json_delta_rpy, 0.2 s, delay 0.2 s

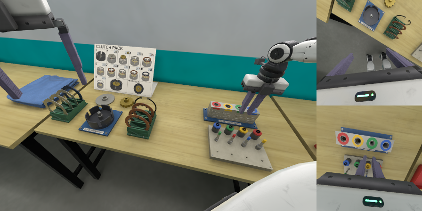R 351 -567 118, 1 0 -100, -62 -78 -1, 21. L 493 87 349, 0 0 -100, 0 -100 0, 128. Base. Camera 146 -36 516, 68 -32 -66, -43 -91 0

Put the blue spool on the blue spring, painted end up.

{"right": {"position": {"x": -33.2, "y": 26.1, "z": -1.0}}}
